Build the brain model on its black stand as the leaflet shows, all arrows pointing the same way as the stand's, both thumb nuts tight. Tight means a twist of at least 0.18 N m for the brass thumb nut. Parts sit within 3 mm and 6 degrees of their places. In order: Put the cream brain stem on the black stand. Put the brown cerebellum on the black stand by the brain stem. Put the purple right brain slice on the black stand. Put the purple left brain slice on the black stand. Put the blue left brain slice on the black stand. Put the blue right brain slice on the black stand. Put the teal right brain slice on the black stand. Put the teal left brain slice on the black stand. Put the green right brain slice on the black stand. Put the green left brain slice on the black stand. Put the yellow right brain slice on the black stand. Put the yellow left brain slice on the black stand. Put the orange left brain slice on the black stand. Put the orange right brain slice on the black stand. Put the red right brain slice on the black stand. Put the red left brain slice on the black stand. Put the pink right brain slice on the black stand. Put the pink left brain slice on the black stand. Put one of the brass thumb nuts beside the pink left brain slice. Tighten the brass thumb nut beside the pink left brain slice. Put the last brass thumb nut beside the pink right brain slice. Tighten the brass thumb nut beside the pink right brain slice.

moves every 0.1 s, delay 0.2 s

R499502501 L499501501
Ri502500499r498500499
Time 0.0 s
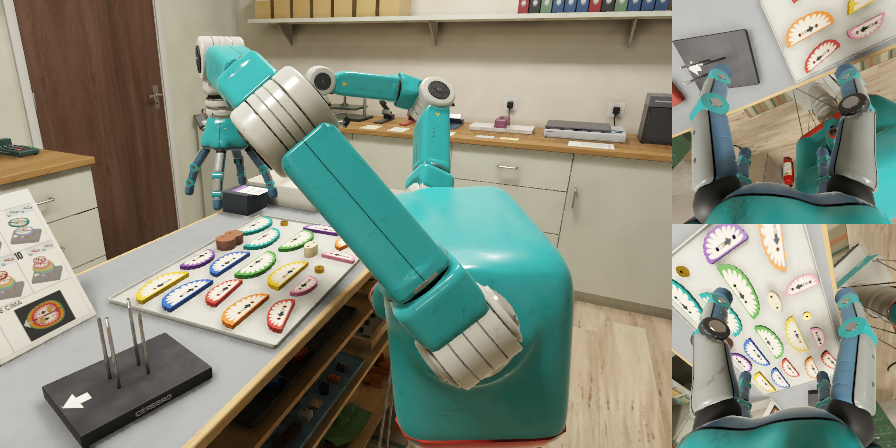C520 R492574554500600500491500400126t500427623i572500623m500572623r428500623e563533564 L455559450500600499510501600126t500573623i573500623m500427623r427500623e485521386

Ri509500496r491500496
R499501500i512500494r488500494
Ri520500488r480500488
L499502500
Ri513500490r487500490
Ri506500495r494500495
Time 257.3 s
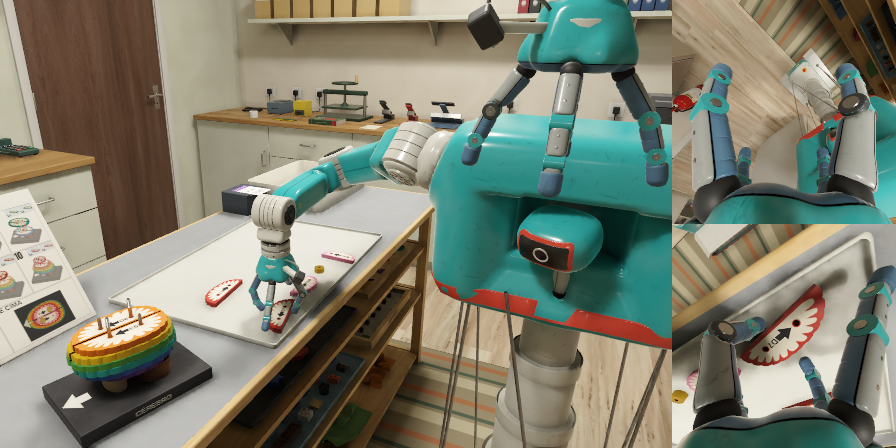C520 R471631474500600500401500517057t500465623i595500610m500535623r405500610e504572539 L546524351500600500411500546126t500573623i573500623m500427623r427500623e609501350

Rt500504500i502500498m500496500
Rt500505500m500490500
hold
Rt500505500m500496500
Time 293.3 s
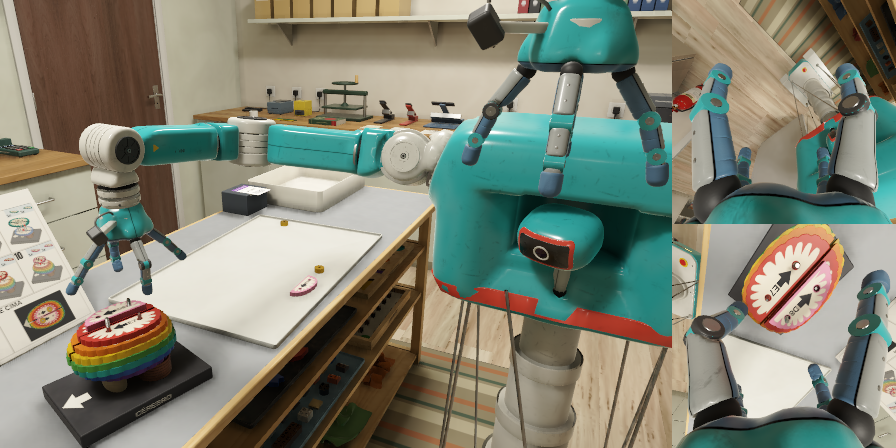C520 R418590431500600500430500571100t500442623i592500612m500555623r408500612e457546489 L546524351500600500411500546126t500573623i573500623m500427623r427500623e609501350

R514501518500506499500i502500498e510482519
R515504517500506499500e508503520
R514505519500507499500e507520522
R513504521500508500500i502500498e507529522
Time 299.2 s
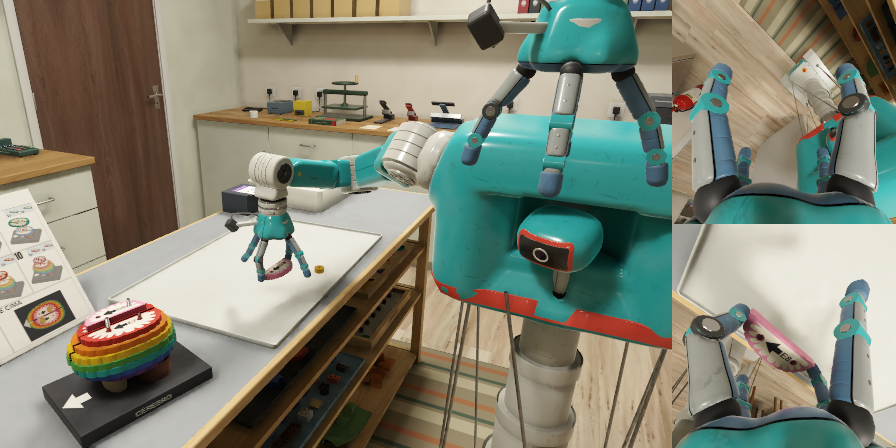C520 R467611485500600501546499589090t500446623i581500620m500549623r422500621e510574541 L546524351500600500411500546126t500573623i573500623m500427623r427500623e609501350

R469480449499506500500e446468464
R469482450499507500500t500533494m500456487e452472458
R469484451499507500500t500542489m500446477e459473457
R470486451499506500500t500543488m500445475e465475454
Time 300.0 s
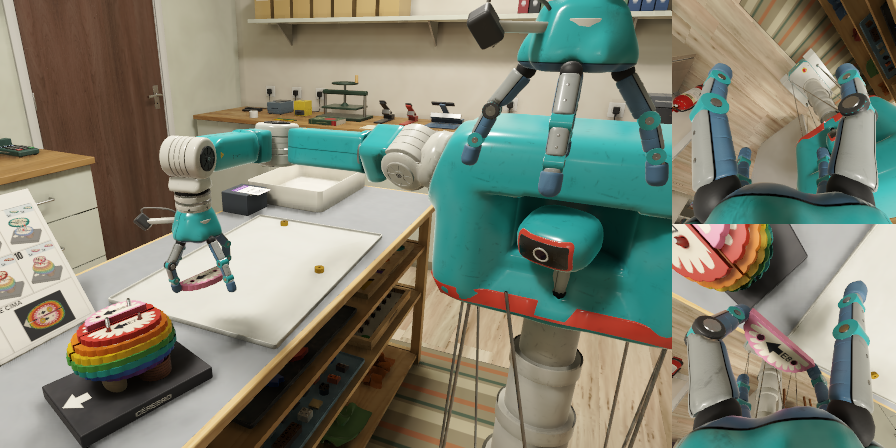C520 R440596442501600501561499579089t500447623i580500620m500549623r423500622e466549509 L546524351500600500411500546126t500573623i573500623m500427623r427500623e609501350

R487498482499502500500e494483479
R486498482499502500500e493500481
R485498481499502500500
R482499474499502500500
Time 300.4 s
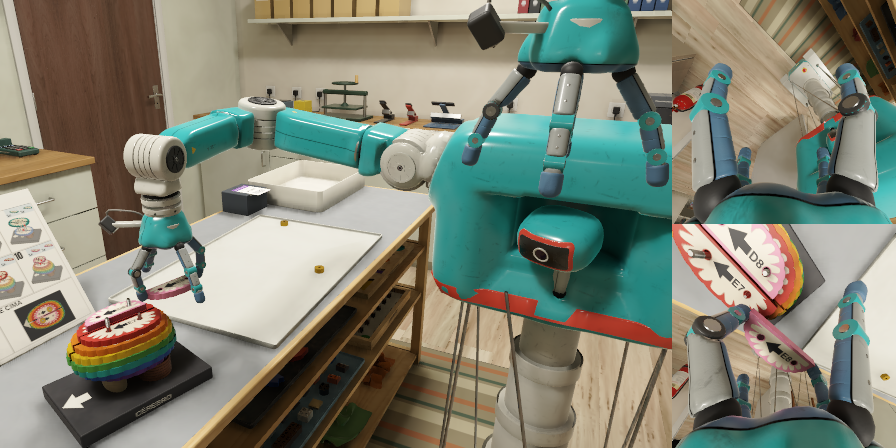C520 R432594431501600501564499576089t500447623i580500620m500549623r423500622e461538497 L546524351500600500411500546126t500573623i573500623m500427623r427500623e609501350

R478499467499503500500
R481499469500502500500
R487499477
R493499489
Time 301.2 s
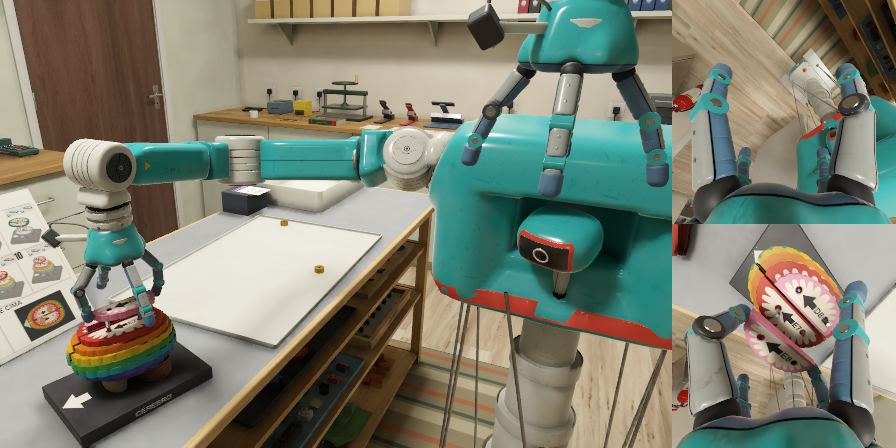C520 R420593413500600500567499574089t500447623i580500620m500549623r423500622e454552476 L546524351500600500411500546126t500573623i573500623m500427623r427500623e609501350

R499500501
hold
hold
R493501507
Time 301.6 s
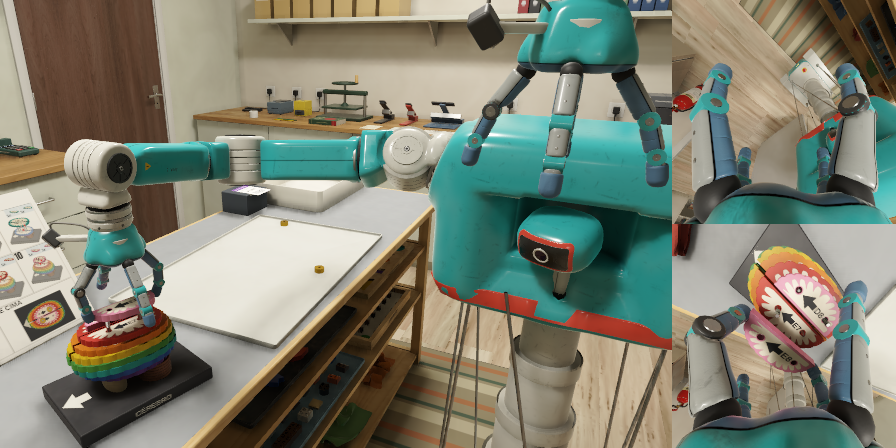C520 R420593413500600500567500574089t500447623i580500620m500549623r423500622e454552476 L546524351500600500411500546126t500573623i573500623m500427623r427500623e609501350

R487502512
R488504510
R494507505
R497509502
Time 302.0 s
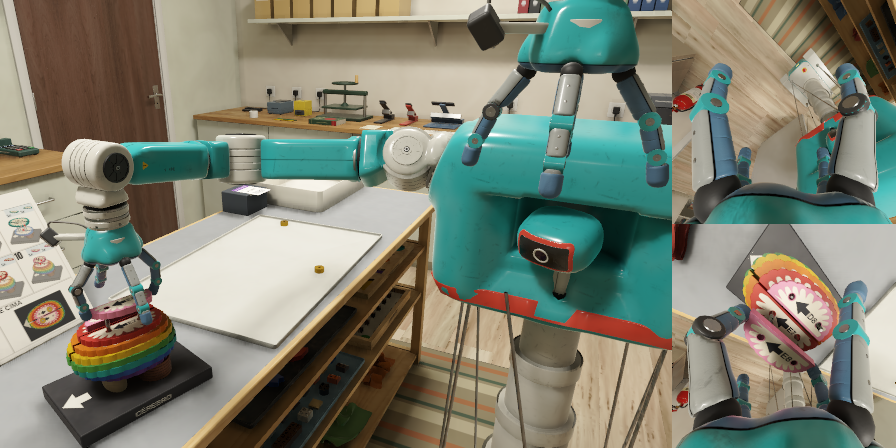C520 R418593415500600500567500574089t500447623i580500620m500549623r423500622e454551477 L546524350500600500411500546126t500573623i573500623m500427623r427500623e609501350

R499509502
R499509502
R499511501
R499510500
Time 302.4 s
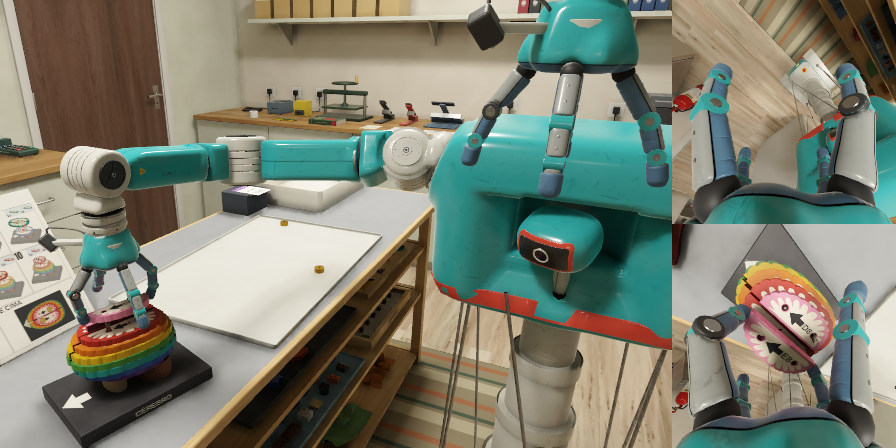C520 R416596417500600500567500574089t500448623i580500620m500550623r423500622e454552478 L546524351500600500411500546126t500573623i573500623m500427623r427500623e609501350

R499508501
R499504501
R499503501
hold
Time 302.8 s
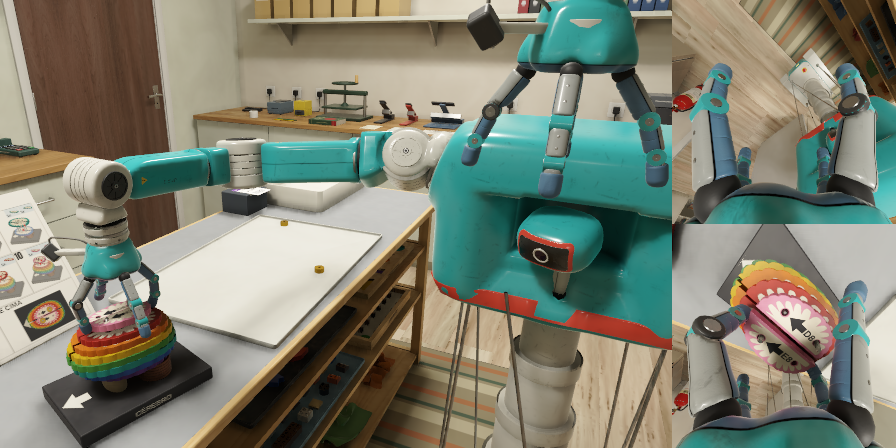C520 R416600417500600500567500574089t500448623i581500620m500549623r423500622e455554478 L546524351500600500411500546126t500573623i573500623m500427623r427500623e609501350

hold
R499501501
R499499501
R499499501
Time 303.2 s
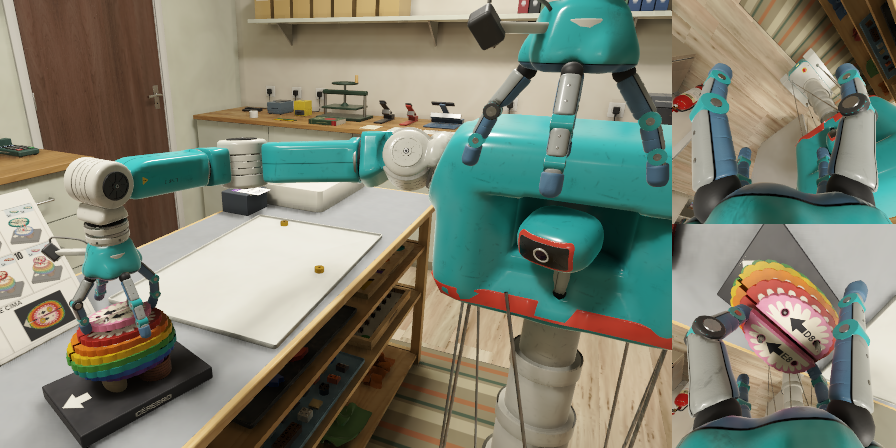C520 R416600417500600500567500574089t500448623i581500620m500549623r423500622e455554478 L546524351500600500411500546126t500573623i573500623m500427623r427500623e609501350

R500500502
hold
hold
R499501501
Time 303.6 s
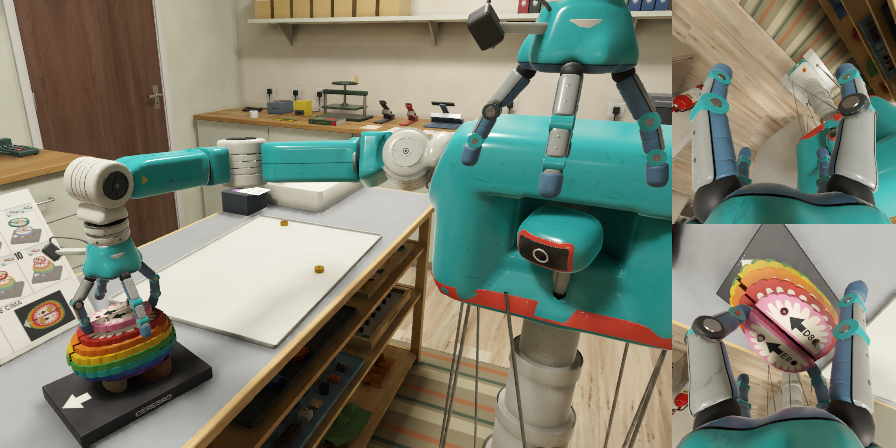C520 R417600417500600500567500574089t500447623i581500620m500549623r423500622e455554478 L546524350500600500411500546126t500573623i573500623m500427623r427500623e609501350

hold
R498502500
R498503500
hold
hold
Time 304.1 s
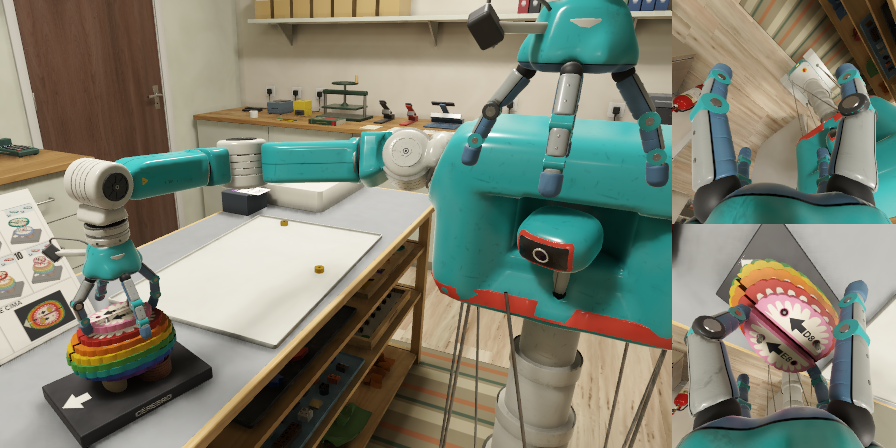C520 R416600417500600500567500574089t500447623i581500620m500549623r423500622e455554478 L546524351500600500411500546126t500573623i573500623m500427623r427500623e609501350

hold
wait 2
R499501501
R499502501t500533493i503500498m500455485
Rt500512500i501500499m500483499
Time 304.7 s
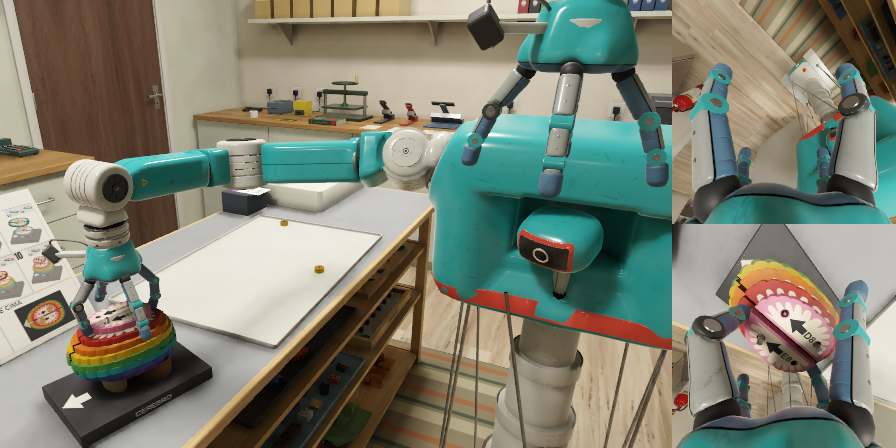C520 R416601417500600500567500574089t500448623i581500620m500549623r423500622e455554478 L546524351500600500411500546126t500573623i573500623m500427623r427500623e609501350

Rt500499500i501500500m500501500
Rt500498500m500502500
Rt500497500m500503500
Rt500497500m500503500
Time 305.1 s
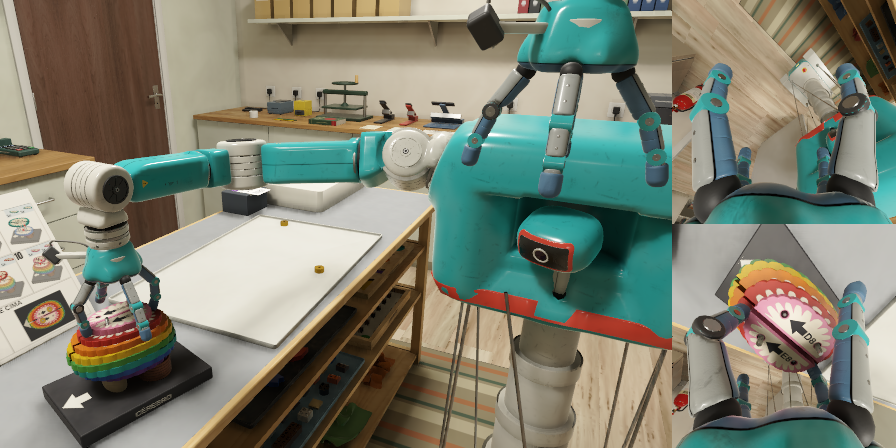C520 R416601417500600500567500574091t500446623i580500621m500550623r423500622e455554478 L546524351500600500411500546126t500573623i573500623m500427623r427500623e609501350

Rt500494500i508500495m500508500r491500495
Rt500497500i509500494m500506500r488500493
Rt500499500
Ri506500496r491500494
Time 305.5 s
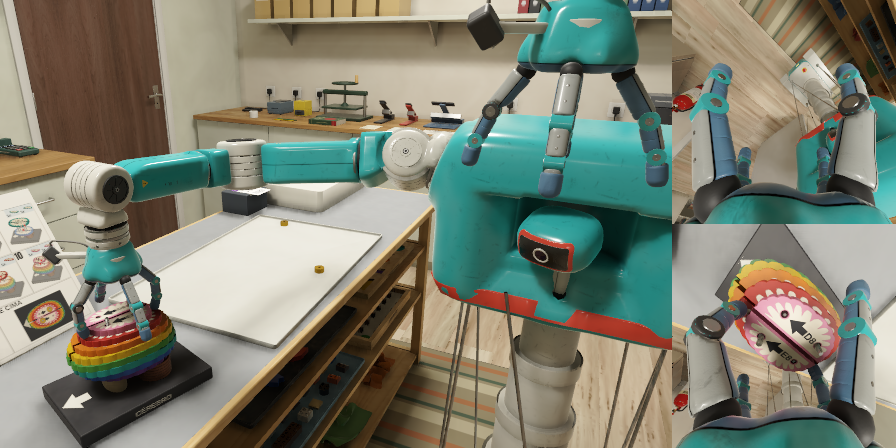C520 R416601417500600500567500574100t500442623i582500619m500555623r422500621e455554478 L546524351500600500411500546126t500573623i573500623m500427623r427500623e609501350

Rt500501500i504500496r493500495
Ri504500497r494500495
hold
R499498501i504500497r497500497
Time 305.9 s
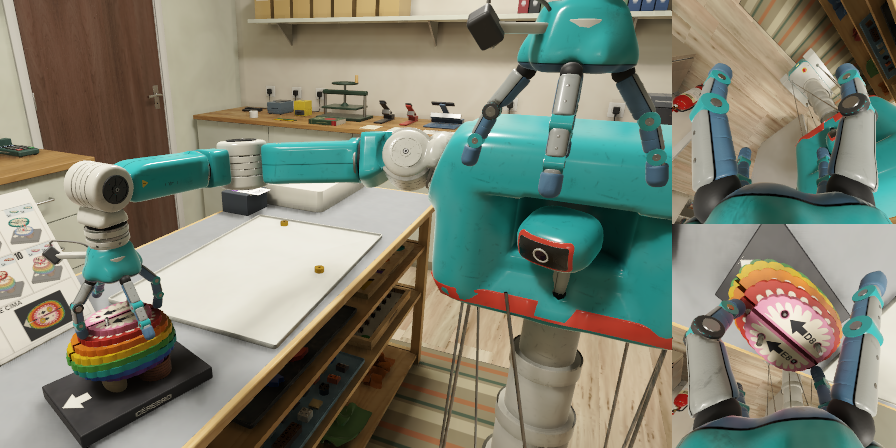C520 R416601417500600500567500574104t500441623i590500614m500559623r409500613e455554478 L546524351500600500411500546126t500573623i573500623m500427623r427500623e609501350

R499489501i503500497r497500497
R499480501i503500497
R500477501i503500497r496500496
R500480501i502500498
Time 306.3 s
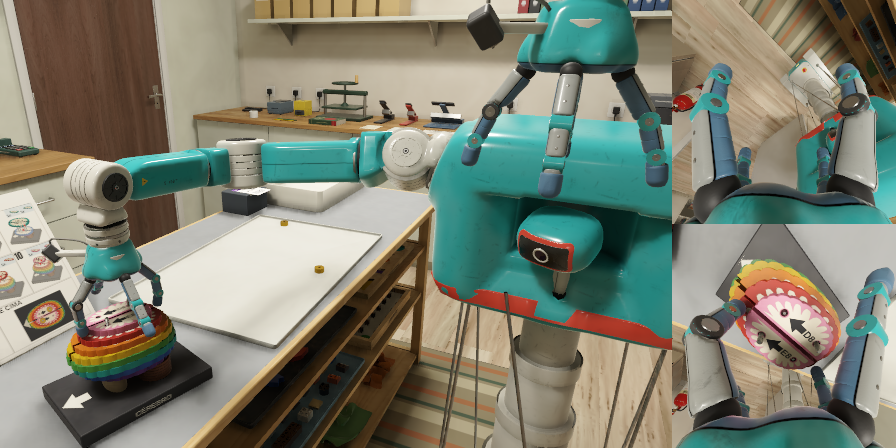C520 R416599417500600500567500574104t500441623i593500611m500559623r408500612e455553478 L546524351500600500411500546126t500573623i573500623m500427623r427500623e609501350

R499488501i502500498
hold
Ri502500498
hold
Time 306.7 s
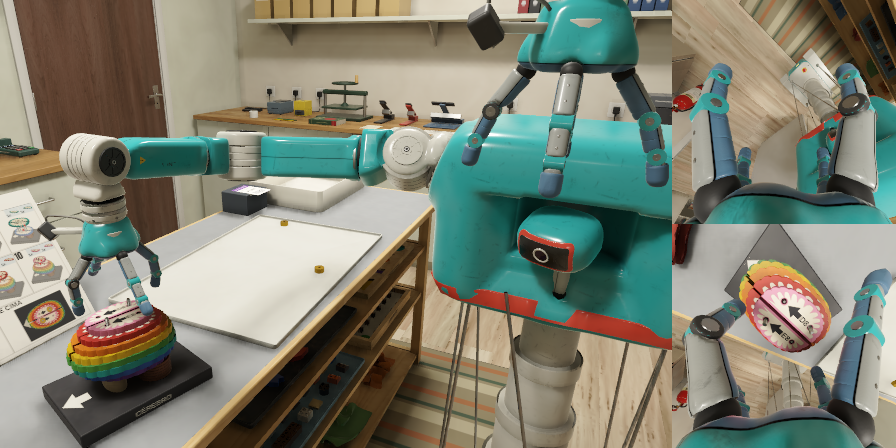C520 R417591417500600500567500574104t500441623i592500613m500559623r408500612e454550478 L546524351500600500411500546126t500573623i573500623m500427623r427500623e609501350

Ri507500494r497500497
Rt500498501i504500497m500502501r499500500
Rt500493501i496500503m500507501r507500505
Rt500489500i484500510m500511501r515500509
Rt500489499i480500512m500511500r518500510
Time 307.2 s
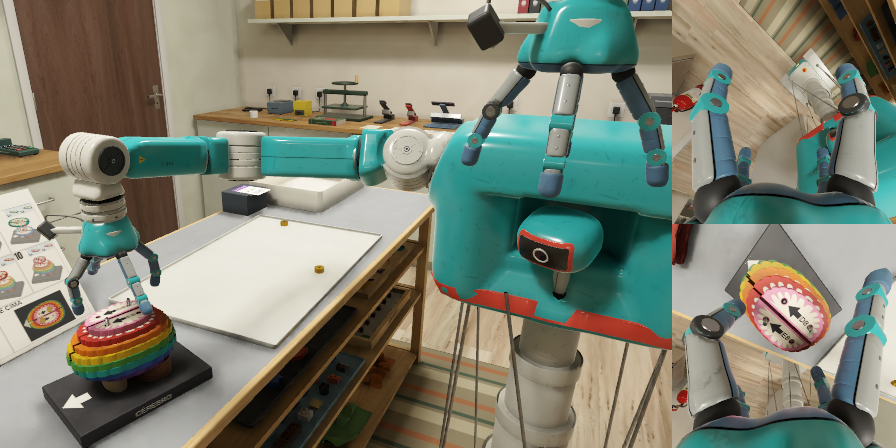C520 R417591417500600500567500574105t500441624i594500611m500559623r408500612e454550478 L546524351500600500411500546126t500573623i573500623m500427623r427500623e609501350

Ri484500508r514500507
hold
Rt500499500
hold
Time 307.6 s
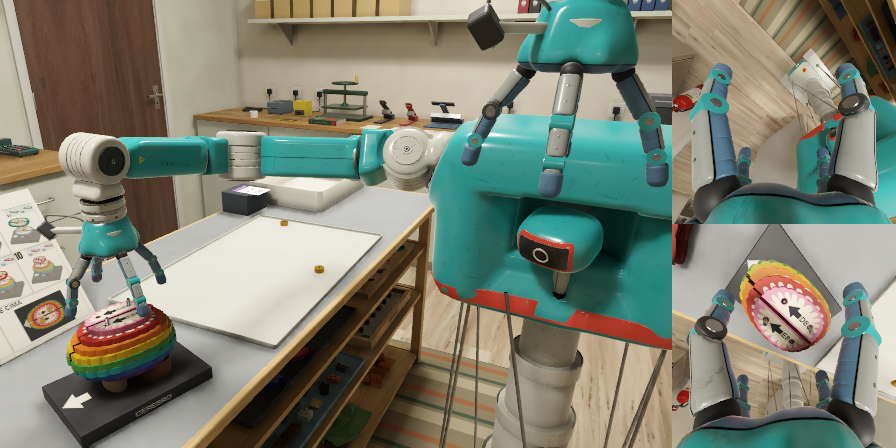C520 R417591417500600500567500574126t500429623i577500622m500572624r424500622e454550478 L546524351500600500411500546126t500573623i573500623m500427623r427500623e609501350

hold
Re500507498
Re501516497
Re501519494
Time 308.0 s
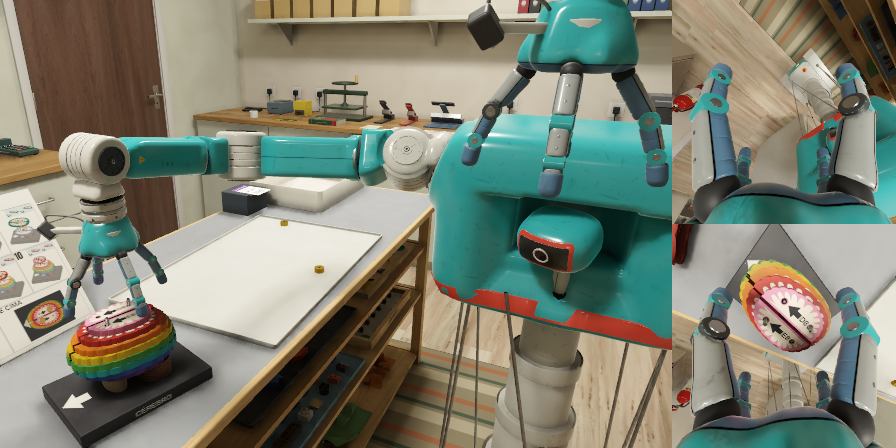C520 R417591417500600500567500574126t500428623i573500623m500572623r427500623e454550478 L546524351500600500411500546126t500573623i573500623m500427623r427500623e609501350

Re501519492
R499501501e501518491
Re501512494
hold
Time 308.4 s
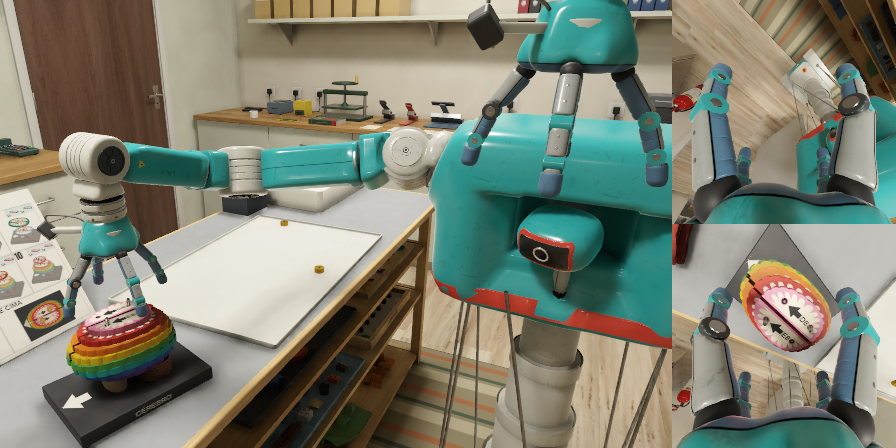C520 R416591417500600500568500574126t500428623i573500623m500572623r427500623e455558475 L546524351500600500411500546126t500573623i573500623m500427623r427500623e609501350

hold
R501497511t500501500i498500500m500499500r502500500e500493512
R503495523500501500500t500510500i489500500m500490500r511500500e501485527
R505496535500507500500t500512500i487500500m500489500r513500500e504475541
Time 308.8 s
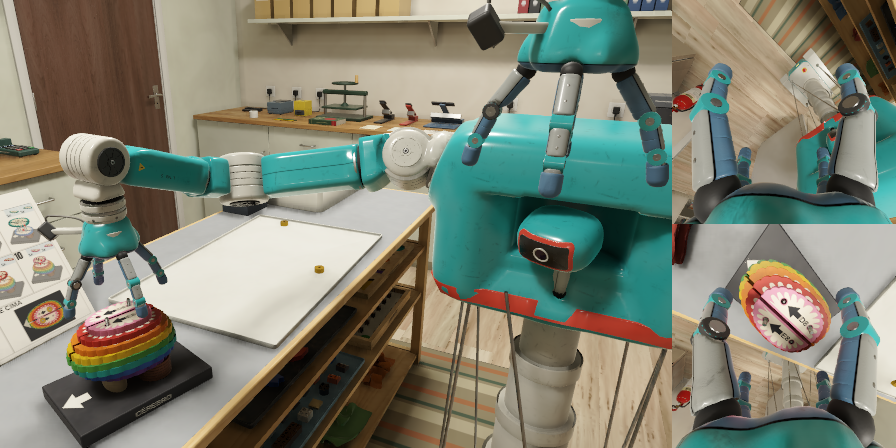C520 R417591417500600500567500574126t500428623i573500623m500572623r427500623e455561474 L546524350500600500411500546126t500573623i573500623m500427623r427500623e609501350

R507499542499513500500t500511500i488500500m500490499r512500500e508475547
R509500544500517500500t500508500i489500500m500491499r511500500
R510502543500520499500t500506500i488500500m500490500r512500500
R510504542500522499500t500505500i488500500m500489500r512500500
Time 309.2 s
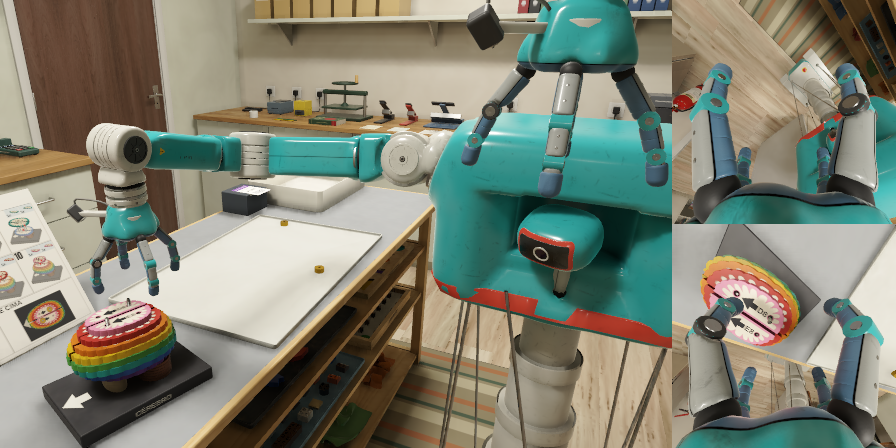C520 R420590433500600500577500564108t500440624i559500623m500561624r440500623e458553490 L546524351500600500411500546126t500573623i573500623m500427623r427500623e609501350

R512506547500526500500t500505500i488500500m500488500r512500500e519518539
R516508555501533500500t500506500i488500500m500489500r512500500
R520512559501540499500t500508500i488500500m500488500r512500500e531521546
R523516558501543499500t500509500i488500500m500488500r512500500e536503549
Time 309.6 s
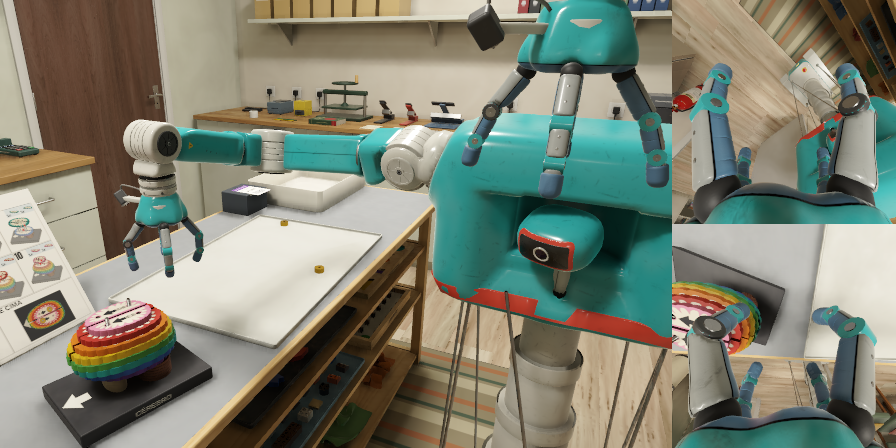C520 R426592452500600499595501532089t500446624i546500623m500548623r454500623e465554508 L546524350500600500411500546126t500573623i573500623m500427623r427500623e609501350

R527519555501544500500t500509500i488500500m500488500r512500500e541495549
R529519552501544500500t500508500i488500500m500488500r512500500e545502545
R531519550500545500500t500511500i495500500m500488500r505500500
R533519549500545500500t500512500i494500500m500494500r505500500
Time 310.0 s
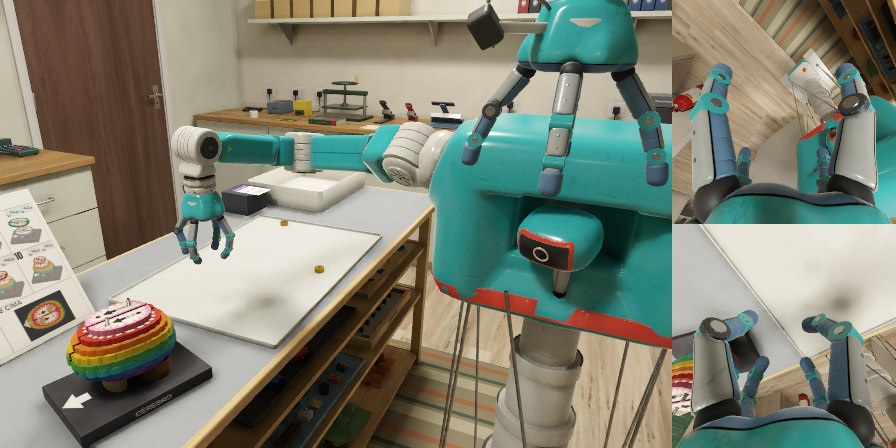C520 R438598476500600500595500468066t500457624i533500623m500535623r467500623e482559527 L546524351500600500411500546126t500573623i573500623m500427623r427500623e609501350

R536518548500545499500t500513500m500495500r504500500
R538518547500545499500t500505499i491500498m500492498r509500498
R540518546501544499500t500516494i476500489m500475489r525500489e564521517
R542518545501542499500t500505498i494500498m500494498r506500498e568521511
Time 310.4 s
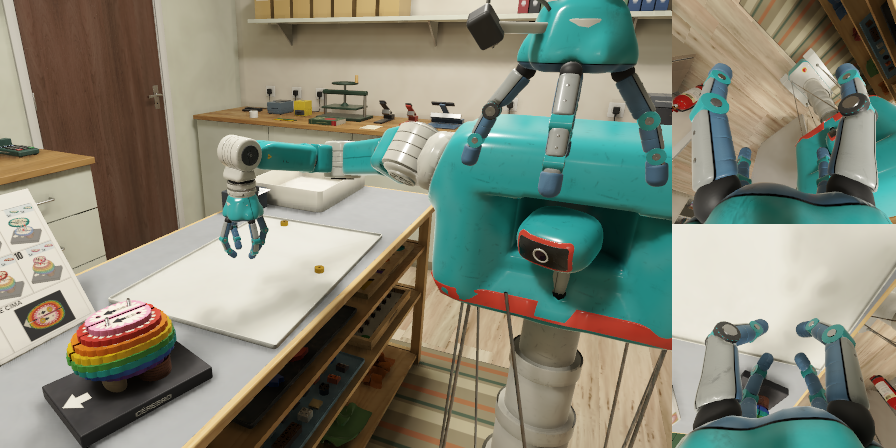C520 R455606496500600499554500416043t500470624i526500623m500527623r473500623e504566541 L546524351500600500411500546126t500573623i573500623m500427623r427500623e609501350

R543518544500539500500t500515495i485500493m500485493r515500493
R544517544500536500500t500496503i513500505m500513505r487500505
R542516541500531500500
R539515537500525500500
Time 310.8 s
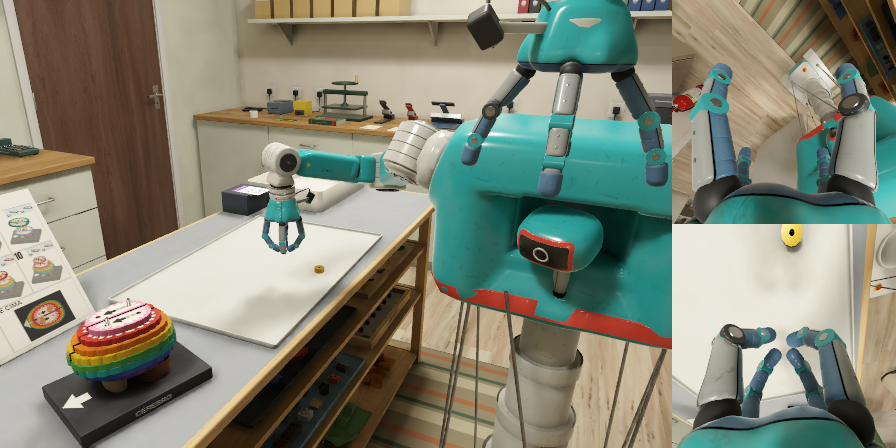C520 R474614514500600500495500400017t500482620i511500618m500512618r488500618e533575545 L546524351500600500411500546126t500573623i573500623m500427623r427500623e609501350

R531512529501518499500e548505488
R521508520501511499500e532512486
R511505512500506500500e520512488
hold
